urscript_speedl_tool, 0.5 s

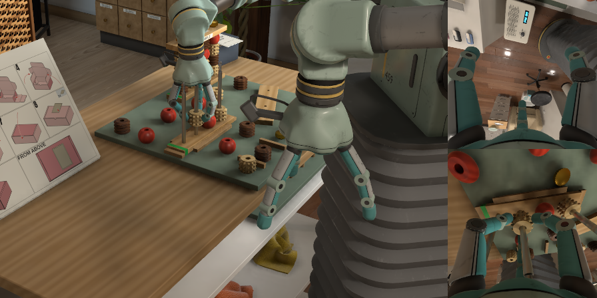R -42 739 1537, 8 100 4, 93 -9 36, 37, tips 0 -27 146, 22 13 146, -24 13 146. L 132 516 819, 0 100 0, -19 0 98, 142, tips 0 82 147, 71 -41 147, -71 -41 147. Base. Camera 826, 2 48 88, 100 -3 0

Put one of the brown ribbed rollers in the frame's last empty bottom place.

speedl(in_tool([0.015, -0.006, -0.176, 0.00, -0.01, 0.12]), a=5) # right
rq_move(147) # right
set_thumb([0.000, -0.021, 0.000]) # right
set_index([0.020, 0.011, 0.000]) # right
set_middle([-0.016, 0.010, 0.000]) # right
speedl(in_tool([0.000, 0.000, 0.000, 0.00, 0.00, 0.00]), a=5) # left
rq_move(0) # left
set_thumb([0.000, 0.000, 0.000]) # left
set_index([0.000, 0.000, 0.000]) # left
set_middle([0.000, 0.000, 0.000]) # left
set_base([0.000, 0.000, 0.000])
